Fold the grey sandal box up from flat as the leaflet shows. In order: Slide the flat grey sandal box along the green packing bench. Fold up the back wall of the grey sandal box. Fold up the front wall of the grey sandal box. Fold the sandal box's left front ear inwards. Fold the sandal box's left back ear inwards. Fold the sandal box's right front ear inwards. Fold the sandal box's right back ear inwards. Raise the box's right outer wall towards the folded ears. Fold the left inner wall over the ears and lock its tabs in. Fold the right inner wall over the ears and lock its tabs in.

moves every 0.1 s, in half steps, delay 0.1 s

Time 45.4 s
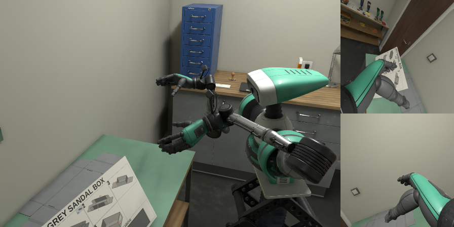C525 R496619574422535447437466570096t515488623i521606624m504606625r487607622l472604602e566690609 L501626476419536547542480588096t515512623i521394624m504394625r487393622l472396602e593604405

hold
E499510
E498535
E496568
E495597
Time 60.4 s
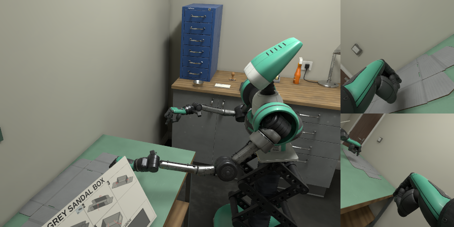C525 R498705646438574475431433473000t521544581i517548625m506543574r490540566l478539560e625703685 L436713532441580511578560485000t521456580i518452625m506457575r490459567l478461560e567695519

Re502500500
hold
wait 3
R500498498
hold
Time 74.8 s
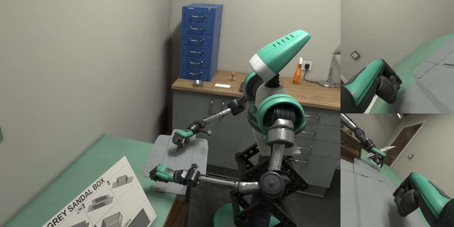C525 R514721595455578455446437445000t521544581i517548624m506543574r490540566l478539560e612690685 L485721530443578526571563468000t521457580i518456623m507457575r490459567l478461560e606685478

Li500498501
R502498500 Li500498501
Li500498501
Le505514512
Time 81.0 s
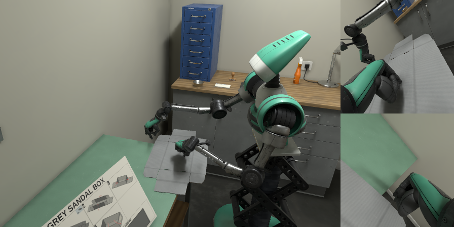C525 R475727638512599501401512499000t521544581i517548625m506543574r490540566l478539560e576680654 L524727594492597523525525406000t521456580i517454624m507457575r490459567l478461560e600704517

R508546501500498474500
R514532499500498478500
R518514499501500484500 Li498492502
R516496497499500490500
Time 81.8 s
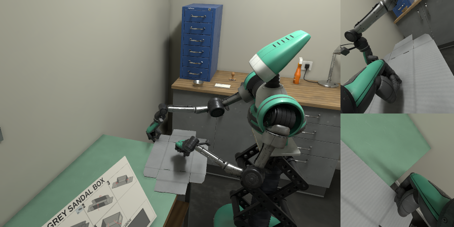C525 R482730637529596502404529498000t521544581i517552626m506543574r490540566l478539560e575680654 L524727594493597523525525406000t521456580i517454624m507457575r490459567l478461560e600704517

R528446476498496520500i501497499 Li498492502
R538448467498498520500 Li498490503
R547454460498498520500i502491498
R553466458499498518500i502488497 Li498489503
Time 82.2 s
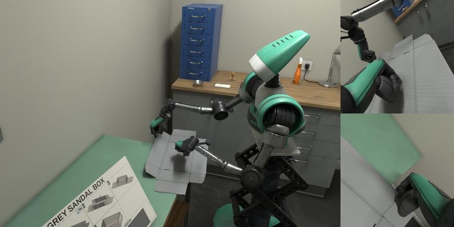C525 R488719632514599501401514496000t521544581i516559627m506543574r490540566l478539560e585689659 L524727595493597523525524406000t521456580i518454624m507457575r490459567l478461560e600704517

R557478457499500518500i502487496 Li498490503
R561492457497500518500i502488496
R561502461498498520500i501491497 Li498490503
R561514465498498520500i502488496e572532518
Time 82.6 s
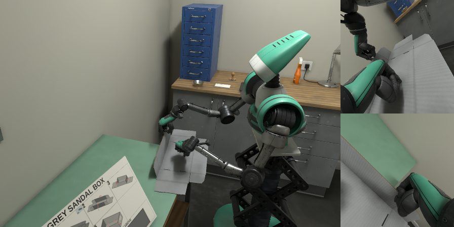C525 R499714624499600500400499496000t521544581i517553626m506543574r490540566l478539560e597697661 L524727594493597523525524406000t521456580i517453624m507457575r490459567l478461560e600704517

R564526473500500520500e578530522
R553512482499492518500i502488496 Li498489503
R532478494497476512500i502489496
R514456503498466506500i502488495
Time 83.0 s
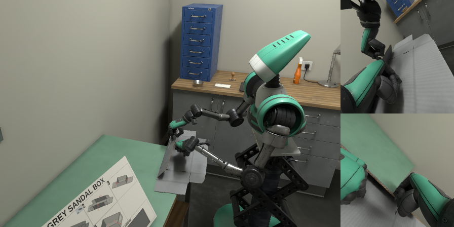C525 R510716619484599500402484491000t521544581i517549625m506543574r490540566l478539560e609700667 L524727594493597523525525406000t521456580i517453624m507457575r490459567l478461560e600704517

R510456503500462502500
R510466497500462498500i500495498
R505474490500462498500i499505502
R499488482500462498500i499506503
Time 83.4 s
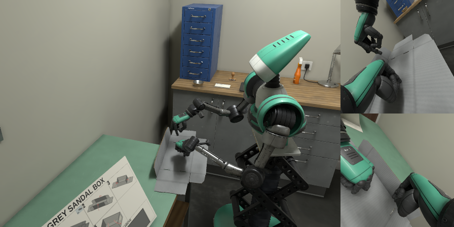C525 R513707619484599495408483465000t521544580i518541622m506543574r490540566l478539560e608696674 L524727594492597523525525406000t521456580i517453624m507457575r490459567l478461560e600704517

R494500472500462496500i500502501
R492506469502462496500i500502501 L502510498
R489508465502462498500i499503501 L506478494500498498500
R491508465502462498500 L513454485506494502500
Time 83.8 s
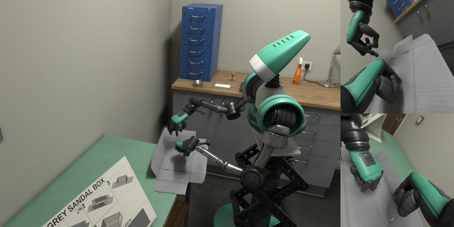C525 R512707613488599492421485441000t521544580i518546624m506543574r490540566l478539560e602693675 L524727594493597522525523406000t521456580i516447626m507457575r490459567l478461560e600704516

R493506464502462498500 L524450468515488507500i500503499
R497506462502462498500 L534470453521484508500i501507498
R497506462502464498500 L540486445525482510500i501507498
R495510462502464498500 L542494445527480510500i501504499e614502469
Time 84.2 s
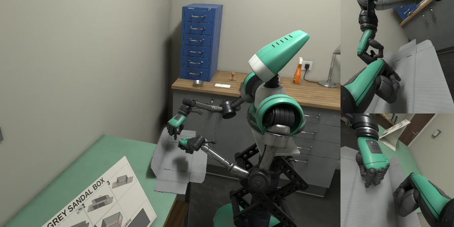C525 R511708605492599491440488421000t521544581i517548625m506543574r490540566l478539560e594690671 L529719587486594533532535412000t521456580i517448626m507457575r490459567l478461560e614705509

R493516466502466496500 L544498446527480510500i501504499e621496478
R494530474502474498500 L550504452527480512500i500502500
R497552484500484498500 L557514459527480514500
R499568492500490500500 L564520469525482514500
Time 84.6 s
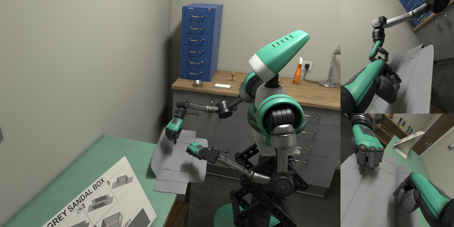C525 R510713598496600491459490410000t521544581i517548625m506543574r490540566l478539560e589689667 L539719577473584547540554426000t521456580i517453624m507457575r490459567l478461560e640703505

R502576498 L568526477525482516500e620462519
R500570500 L573530480525482516500e615458539
R500558500 L573532482527482516500e602454544
R500538500 L555524488521486514500e569464533
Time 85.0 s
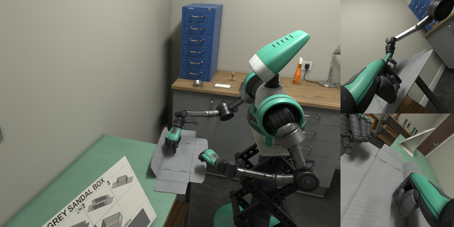C525 R510728598496599491461490408000t521544581i517548625m506543574r490540566l478539560e592692665 L553724572457570557542571443000t521456580i517453624m507457575r490459567l478461560e664694511

L525512492
L504506498
R502528504
Ri499504501
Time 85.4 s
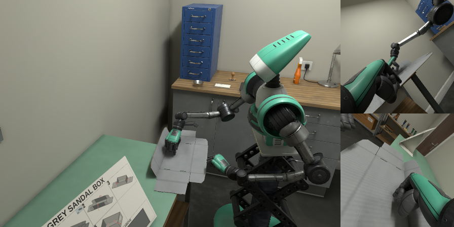C525 R509728597495599490461488408000t521544580i518545624m506543574r490540566l478539560e592692665 L559726570451564559540577450000t521456580i517453624m507457575r490459567l478461560e668691513

hold
hold
L494500502
Ri499507502
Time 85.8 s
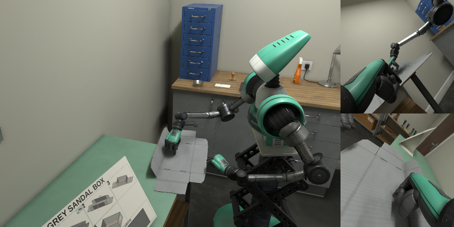C525 R509728597495599490461488408000t521544580i518545623m506543574r490540566l478539560e592692665 L559726571451564559540577450000t521456580i517453624m507457575r490459567l478461560e667692513

Ri499508503 L496500500
hold
Ri499506502
Ri499506502 L496506500
Ri499507502 L492528501506500504500e489510511
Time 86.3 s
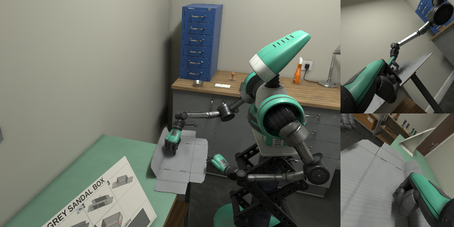C525 R510728597495599490461488409000t521544580i518546624m506543574r490540566l478539560e592692665 L558726571451564559540577450000t521456580i517453624m507457575r490459567l478461560e667692513

Ri499508502 L488548503511500509500e480522528
L482548503513500511500
L476534504511500509500
L472512504508500505500
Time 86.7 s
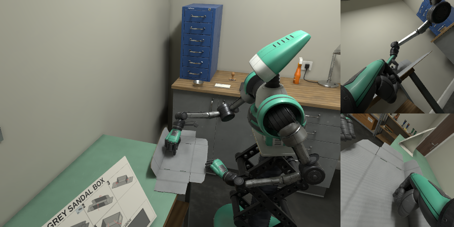C525 R510728597495599490461488409000t521544580i518546624m506543574r490540566l478539560e592692665 L556734571447556564535583456000t521456580i517453624m507457575r490459567l478461560e662697519

Ri498508503 L474492504
L480470504496502496500
Ri498509502 L478452504489504491500i500498501
L471440510481506483500i499494502
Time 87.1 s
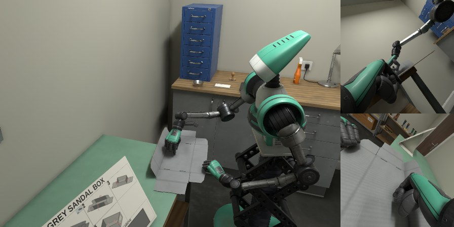C525 R509728597494599490461488409000t521544581i517547624m506543574r490540566l478539560e592692665 L553731572448556565534583456000t521457580i518457623m507457575r490459566l478461560e660697516

Ri498511503 L461434517474504480500
Ri498512504 L454438522472502480500i498488504
Ri499506502 L452448524474500480500i498488505e417506434
L444458524474500480500i497486505e417528496
